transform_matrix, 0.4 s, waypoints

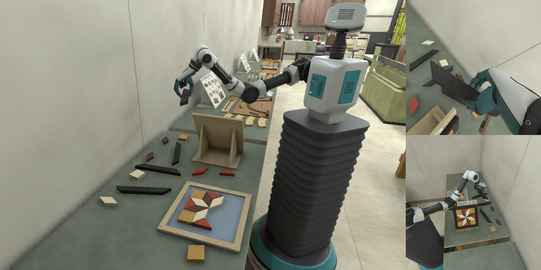R 644 -300 395, -7 3 -100, 93 -36 -8, 30, tips 15 24 124, 24 69 125, 6 69 125, -10 42 56, -22 42 51. Base. Camera 1004 859 745, -33 -84 -43, -93 36 1
matrix: 0.363 0.929 -0.071 0.644 0.932 -0.362 0.031 -0.300 0.003 -0.078 -0.997 0.395; gripper: 0.030; thumb: 0.015 0.024 0.124; index: 0.024 0.069 0.125; middle: 0.006 0.069 0.125; ring: -0.010 0.042 0.056; little: -0.022 0.042 0.051
base: 0.000 0.000 0.000

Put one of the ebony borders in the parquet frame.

matrix: 0.583 0.809 -0.075 0.643 0.812 -0.581 0.051 -0.264 -0.003 -0.091 -0.996 0.382; gripper: 0.015; thumb: 0.016 0.038 0.121; index: 0.023 0.062 0.124; middle: 0.006 0.062 0.123; little: -0.021 0.041 0.051
